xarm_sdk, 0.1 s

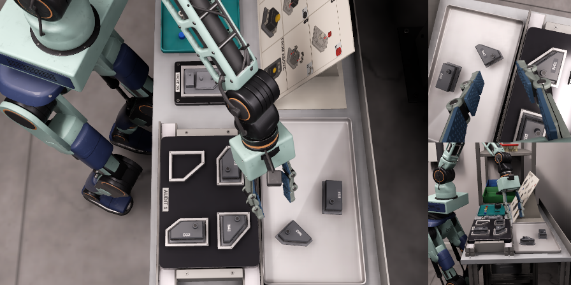R 571 -208 142, 30 -26 -92, -65 -76 0, 56. Camera 571 -528 1229, -13 34 -93, 94 35 0
arm.set_servo_cartesian([571.2, -208.2, 142.1, -179.9, -23.4, -40.3])
arm.set_gripper_position(347)

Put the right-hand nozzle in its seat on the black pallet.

arm.set_servo_cartesian([587.1, -208.5, 124.1, -179.5, -23.3, -32.4])
